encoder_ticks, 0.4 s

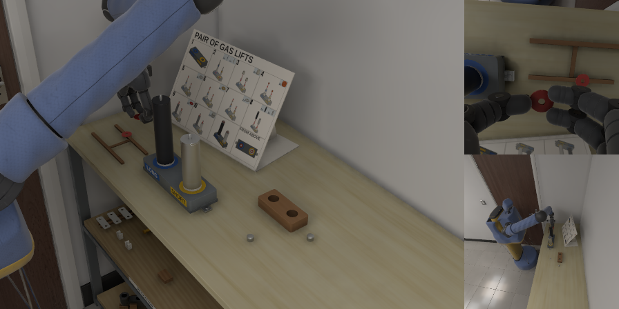R joints 120 8 -114 111 -61 22 105, 626 120 120, -1 1 -100, 4 100 1, 18, tips 0 -24 159, 15 17 160, -15 17 160. Torso joints 551. Base. Camera -178 -1323 1114, 51 64 -57, 78 -62 0
3419,2139,756,3313,1353,2293,3243,18,0,-24,159,15,17,160,-15,17,160,551,0,0,2048

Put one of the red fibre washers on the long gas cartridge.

3498,2183,787,3313,1316,2388,3208,15,0,-22,158,15,16,159,-15,15,160,552,0,0,2048
